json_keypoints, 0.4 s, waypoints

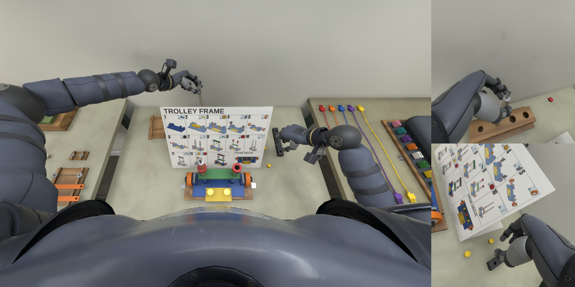R 380 -271 143, 0 1 -100, 77 64 0, 9, tips 15 30 124, 15 64 125, 6 44 75, -10 40 66, -21 39 60. L 632 76 212, -3 -71 -71, -100 4 0, 19, tips 15 -29 124, 24 -63 126, 6 -64 126, -10 -40 66, -22 -40 59. Base. Head 0 63. Camera 113 0 693, 45 0 -89, 0 -100 0
{"right": {"points": [380.8, -271.3, 262.7, 369.4, -279.8, 142.7, 391.4, -261.5, 142.7], "thumb": [15.2, 30.2, 124.2], "index": [15.2, 63.6, 125.3], "middle": [6.4, 43.9, 74.6], "ring": [-9.8, 40.1, 66.1], "little": [-21.3, 39.1, 59.7]}, "left": {"points": [634.8, 160.8, 296.8, 612.3, 76.6, 212.1, 651.2, 75.1, 212.2], "thumb": [14.9, -29.4, 124.5], "index": [24.0, -62.9, 125.9], "middle": [6.2, -63.7, 125.7], "ring": [-9.8, -40.3, 65.6], "little": [-21.6, -39.6, 59.2]}, "base": [0.0, 0.0, 0.000], "head": [-0.001, 1.100]}

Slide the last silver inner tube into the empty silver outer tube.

{"right": {"points": [380.8, -271.3, 262.8, 369.5, -279.8, 142.8, 391.3, -261.5, 142.8], "thumb": [15.1, 30.8, 124.6], "index": [14.9, 64.1, 125.5], "middle": [6.3, 43.8, 74.2], "ring": [-9.8, 40.1, 66.2], "little": [-21.1, 39.1, 59.8]}, "left": {"points": [634.9, 160.9, 297.0, 621.8, 76.3, 212.3, 641.7, 75.5, 212.3], "thumb": [15.0, -31.5, 123.6], "index": [24.2, -51.0, 125.1], "middle": [6.3, -54.2, 125.0], "ring": [-9.8, -40.3, 65.7], "little": [-21.4, -39.6, 59.3]}, "base": [-0.2, 0.0, 0.000]}
